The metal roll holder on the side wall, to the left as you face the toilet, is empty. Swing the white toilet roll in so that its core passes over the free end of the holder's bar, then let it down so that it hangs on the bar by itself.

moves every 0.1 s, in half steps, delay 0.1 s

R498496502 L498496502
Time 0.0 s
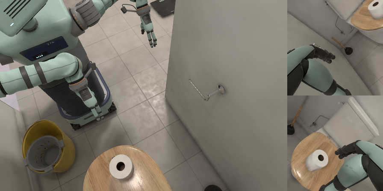C561 R444665327500600500549500413081t513490603i518589604m503590605e366605315 L496662418500600500451500587081t513510603i518411604m503411605e462646503

Lt500501500i500498500
Lt500507497i500492496m500495498
Lt500513493i500486493m500489494
Lt499517489i500482487m500482488
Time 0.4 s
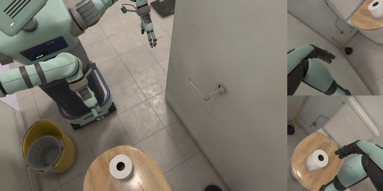C561 R444665328500600500549500413081t513490603i518589604m503590605e366605315 L496662418500600500451500587081t513512603i518410604m503410605e462646503

Lt499514489i500485489m500487490
Lt499510492i500490492m500491493
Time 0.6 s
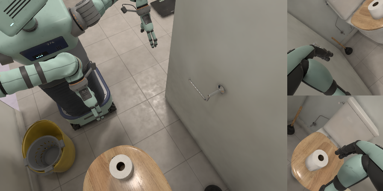C561 R444665328500600500549500413081t513490603i518589604m503590605e366605315 L496662418500600500451500587081t513522598i518400599m503401600e462646503

Lt499505495i500495495m500494495
hold
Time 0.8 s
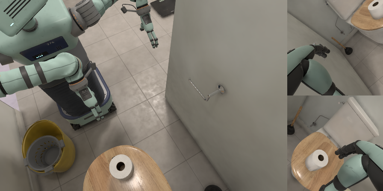C561 R444665328500600500549500413081t513490603i518589604m503590605e366605315 L496662418500600500451500587081t512529592i518392592m503394594e462646503

hold
R494498499 L496506497t501500499
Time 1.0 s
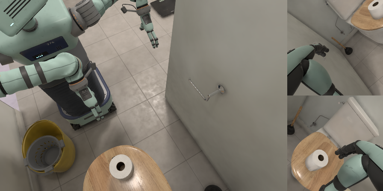C561 R444665328500600500549500413081t513490603i518589604m503590605e366605315 L496662418500600500451500587081t511531590i518391590m503390592e462646503

R490498496 L497522491500504500500
R485496494 L497542481500506500500
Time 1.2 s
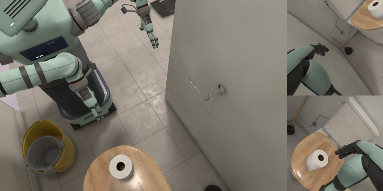C561 R444665327500600500549500413081t513490603i518589604m503590605e366605315 L496663418500600500451500587081t511531589i518390590m503389591e462646503

R481496491 L495560471500510500500t501500500
R477498490 L492570458500514498500
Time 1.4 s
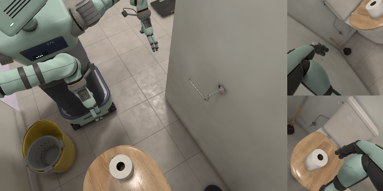C561 R443665327500600500549500413081t513490603i518589604m503590605e365605314 L496668416500600500453500588081t512531589i518390590m503389591e463649503

R474498488e491504493 L490572446500516498500e536542467
R470496487 L486570435500518500500e547538457
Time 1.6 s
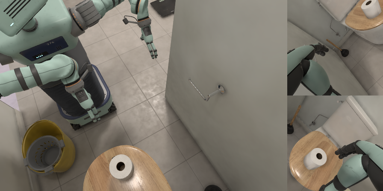C561 R440665325500600500549500413081t513490603i518589604m503590605e363605313 L495677411500600500458500591081t513531589i518390590m503389591e465652500

R464496484 L481564426500518500500e557526448
R460500482 L478556420500518500500
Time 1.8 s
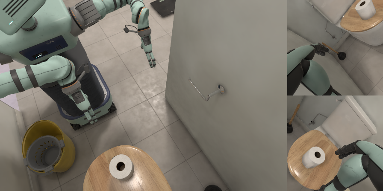C561 R437664324500600500549500413081t513490603i518589604m503590605e360604311 L494685404500600500464500593081t513531589i518390590m503389591e470657496

R459496479 L479546414498516500500
R456494481 L478542411498510500500
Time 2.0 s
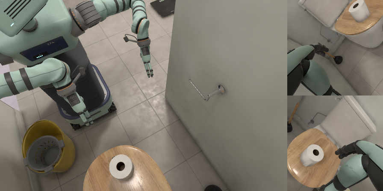C561 R433665322500600500549500413081t513490603i518589604m503590605e356605309 L492692395500600501470499595081t513531589i518390590m503389591e477658490

R456496481 L476536411e566500413
R459498479 L474530407e562506403
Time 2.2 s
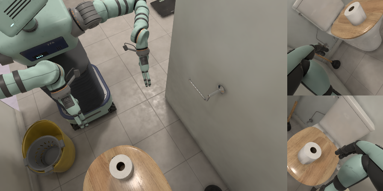C561 R429665319500600500549500413081t513490603i518589604m503590605e351604307 L489697385500600501474499597081t513531589i518390590m503389591e484658482

R459498479 L475524405e551518395
R457496479 L475522405e537538393
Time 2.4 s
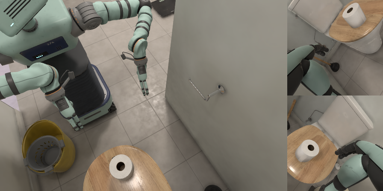C561 R424665317500600500549500413081t513490603i518589604m503590605e346604306 L487701375500600501475499597081t513531589i518390590m503389591e491659471

R454496481 L475518405e522558390
R456498481 L473516403e507568390
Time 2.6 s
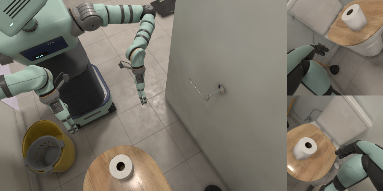C561 R420665315500600500549500413081t513490603i518589604m503590605e341604305 L484704365500600501475499597081t513531589i518390590m503389591e495662460

R459496479 L471512400498500500500e496564388
R457496479 L469510402e485558388
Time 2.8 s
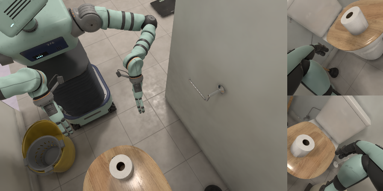C561 R415665312500600500549500413081t513490603i518589604m503590605e336604304 L482707354500600501475499597081t513531589i518390590m503389591e496669448

R456498481 L469510402
R456498481 L469510400
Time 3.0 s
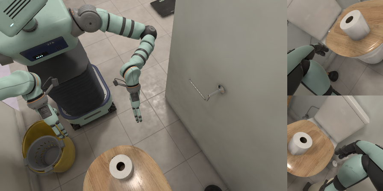C561 R411665310500600500549500413081t513490603i518589604m503590605e330605303 L479709343500600501475499597081t513531589i518390590m503389591e495675436

R457496479 L471508400
R456498481 L469508402498500500500
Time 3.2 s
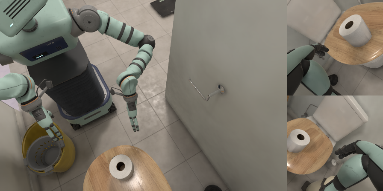C561 R406665308500600500549500413081t513490603i518589604m503590605e325605303 L475710332500600501475499597081t513531589i518390590m503389591e493679424

R458498481 L469508402
R462496482 L471510402
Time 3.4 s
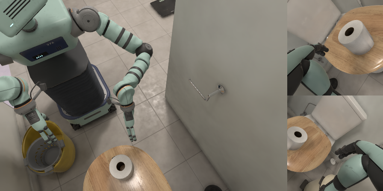C561 R401665305500600500549500413081t513490603i518589604m503590605e319606303 L472712321500600501475499597081t513531589i518390590m503389591e489682413

R464496484 L471510402
R468496487 L471514402
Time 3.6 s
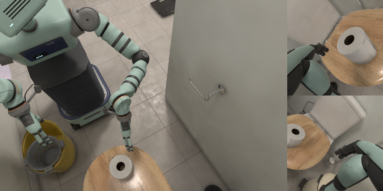C561 R397665303500600500549500413081t513490603i518589604m503590605e314606304 L469713310500600501475499597081t513531589i518390590m503389591e484682403

R474496488 L471518404
R498498502 L503492519500500500500
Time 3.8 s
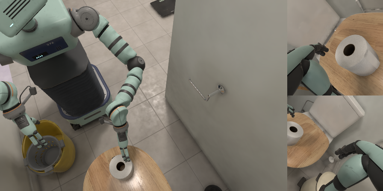C561 R394665302500600500549500413081t513490603i518589604m503590605e311607304 L466716299500600501475499597081t513531589i518390590m503389591e479682393

L515482561
hold
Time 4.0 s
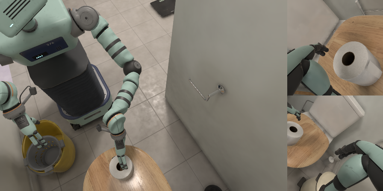C561 R394665302500600500549500413081t513490603i518589604m503590605e311607304 L466716299500600501475499597081t513531589i518390590m503389591e478682392

R499502496 L498498500
hold
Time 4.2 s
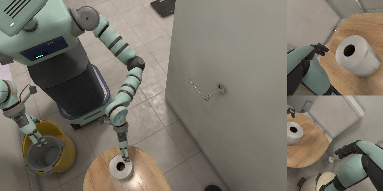C561 R394664302500600500549500413081t513490603i518589604m503590605e311607304 L467715302500600501475499597081t513531589i518390590m503389591e479682395

L500496500
R503496505 L496500485
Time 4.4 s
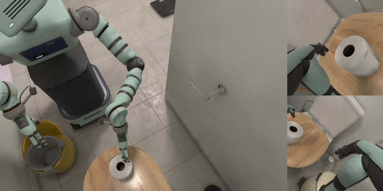C561 R394665302500600500549500413081t513490603i518589604m503590605e311607304 L466715301500600501475499597081t513531589i518390590m503389591e479682395

R511496508 L489506466
R519496509 L484514447498500500500
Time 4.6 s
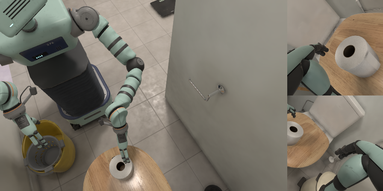C561 R395665302500600500549500413081t513490603i518589604m503590605e311607304 L466715300500600501475499597081t513531589i518390590m503389591e479682393

R522496512 L484522435
R522496512 L484526437
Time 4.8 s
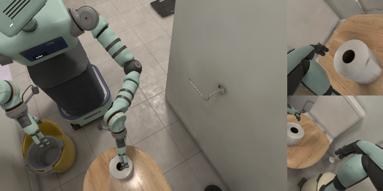C561 R397665303500600500549500413081t513490603i518589604m503590605e314606303 L465717294500600501475499597081t513531589i518390590m503389591e475682388

R522496512 L484524447
R519498509 L488522464
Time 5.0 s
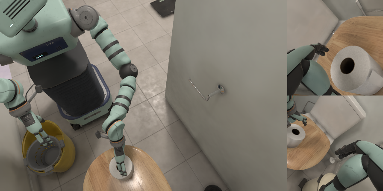C561 R399665304500600500549500413081t513490603i518589604m503590605e317606303 L463721286500600501475499597081t513531589i518390590m503389591e470680382

R511498506 L493518481
R505496505 L497506493
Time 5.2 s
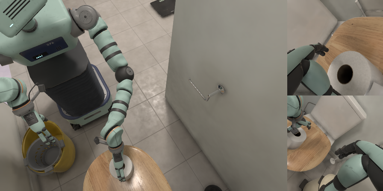C561 R402665305500600500549500413081t513490603i518589604m503590605e320606303 L462724282500600501475499597081t513531589i518390590m503389591e466679378

R501496504 L498498500
hold
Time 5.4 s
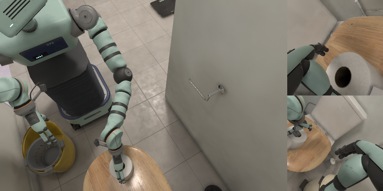C561 R403665305500600500549500413081t513490603i518589604m503590605e321606303 L462725281500600501475499597081t513531589i518390590m503389591e465679377

hold
hold
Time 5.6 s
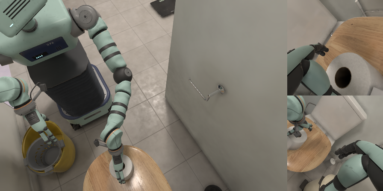C561 R403665305500600500549500413081t513490603i518589604m503590605e321606303 L461725281500600501475499597081t513531589i518390590m503389591e465679377

hold
R500494502
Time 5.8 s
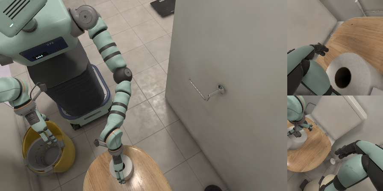C561 R402665305500600500549500413081t513490603i518589604m503590605e321606303 L461725280500600500475500597081t513531589i518390590m503389591e465679377

R499494504 L499494504
hold
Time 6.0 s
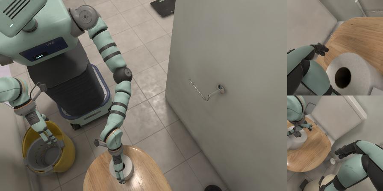C561 R403665305500600500549500413081t513490603i518589604m503590605e321606303 L461725280500600500475500597081t513531589i518390590m503389591e465679377

R500496502
hold
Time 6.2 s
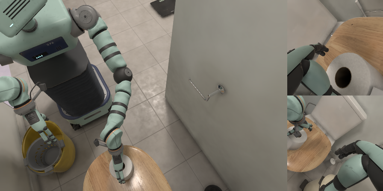C561 R402665305500600500549500413081t513490603i518589604m503590605e321606303 L461725281500600500475500597081t513531589i518390590m503389591e465679377

hold
L497512504
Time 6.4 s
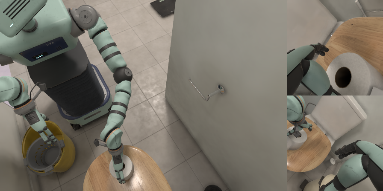C561 R403664305500600500549500413081t513490603i518589604m503590605e321606303 L461725281500600500475500597081t513531589i518390590m503389591e465679377

L497528506498500500500
L497532506
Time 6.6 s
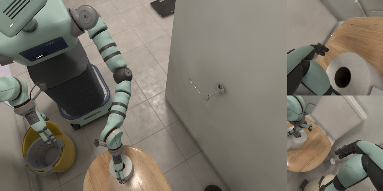C561 R403664305500600500549500413081t513490603i518589604m503590605e321606303 L461726281500600500475500597081t513531589i518390590m503389591e465679377

L497526504
L499514504
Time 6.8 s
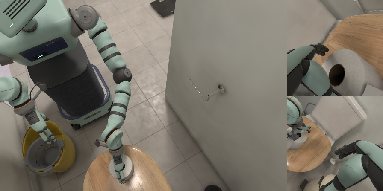C561 R403664305500600500549500413081t513490603i518589604m503590605e321606303 L461730281500600500475500597081t513531589i518390590m503389591e464681378

hold
hold
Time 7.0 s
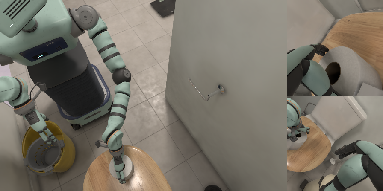C561 R403664305500600500549500413081t513490603i518589604m503590605e321606303 L461732281500600500475500597081t513531589i518390590m503389591e463681378

hold
Li500505504m500505504
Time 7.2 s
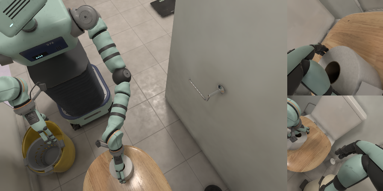C561 R402664305500600500549500413081t513490603i518589604m503590605e321606303 L461732281500600500475500597081t513531589i518390590m503389591e463681378

hold
Lm500505504
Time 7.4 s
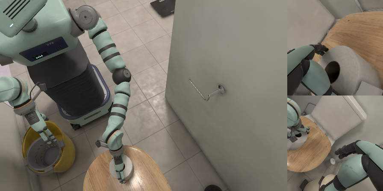C561 R403664305500600500549500413081t513490603i518589604m503590605e321606303 L461732281500600500475500597081t513531589i518391590m503390591e463681378

Li500504504m500505504
Li500504503m500505503
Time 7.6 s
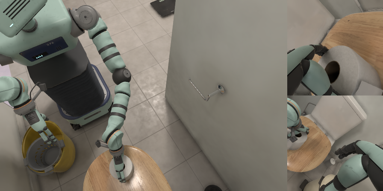C561 R403664305500600500549500413081t513490603i518589604m503590605e321606303 L461732281500600500475500597081t513531589i518395593m503394595e463681378

Li500505504m500505504
Li500502501m500505503
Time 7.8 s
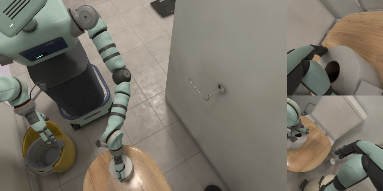C561 R403664305500600500549500413081t513490603i518589604m503590605e321606303 L461732281500600500475500597081t513531589i518396595m503397597e463681378

Lm500504503
Lm500505503
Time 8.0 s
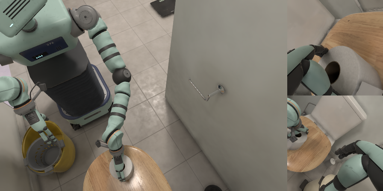C561 R402664305500600500549500413081t513490603i518589604m503590605e321606303 L461732281500600500475500597081t513531589i518398596m503400599e463681378

Lt500498502i500502501m500501500
Lt500493506i500507503m500502500
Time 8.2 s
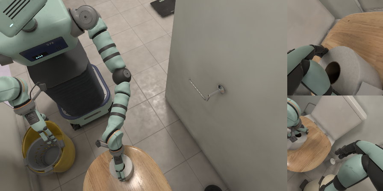C561 R402664305500600500549500413081t513490603i518589604m503590605e321606303 L461732281500600500475500597081t513531589i518398596m503401600e463681378

Lt500487509i500511505m500504501
Lt500487508i500511504m500506501
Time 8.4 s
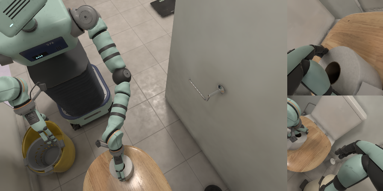C561 R402664305500600500549500413081t513490603i518589604m503590605e321606303 L461732281500600500475500597081t513530590i518400597m503401600e463681378

Lt500493504i500507503
Lt500495503i500505502m500503501
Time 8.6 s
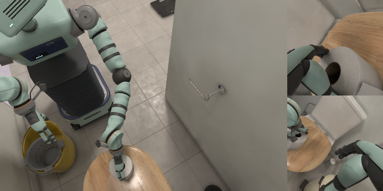C561 R402664305500600500549500413081t513490603i518589604m503590605e321606303 L461732281500600500475500597081t513525594i518403599m503403600e463681378

hold
Lt500495503i500504503m500503502
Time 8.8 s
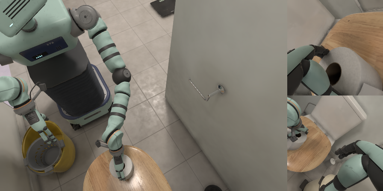C561 R402664305500600500549500413081t513490603i518589604m503590605e321606303 L461732281500600500475500597081t513524595i518404599m503404600e463681378

Lt500494503i500506504m500505503
Lt499495503i500508504m500506503
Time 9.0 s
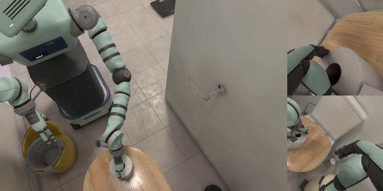C561 R403665305500600500549500413081t513490603i518589604m503590605e321606303 L461732281500600500475500597081t513521597i518405599m503404601e463681378

Lt499494503i500511505m500507503
L500492502t500493503i500512505m500508503
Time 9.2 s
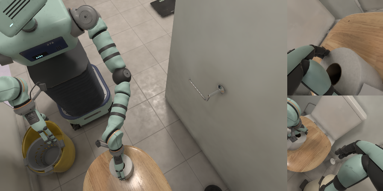C561 R402664305500600500549500413081t513490603i518589604m503590605e321606303 L461732281500600499475501597081t513519598i518405600m503406602e463681378

L500476502t500491503i500512504
L498460502t500490503i499513504
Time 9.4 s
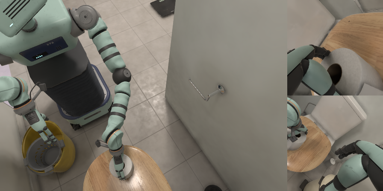C561 R402664305500600500549500413081t513490603i518589604m503590605e321606303 L461732281500600499475501597081t513519599i518406602m503408604e464681378

L497446504
L499452504t499491503i499512504m500507501
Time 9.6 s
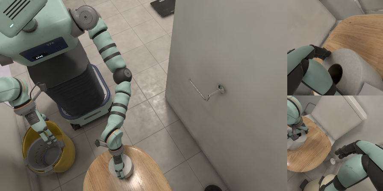C561 R403665305500600500549500413081t513490603i518589604m503590605e321606303 L461728281500600500475500597081t514516600i518408602m503409605e465680378

L500474502t498491503i500513504
hold
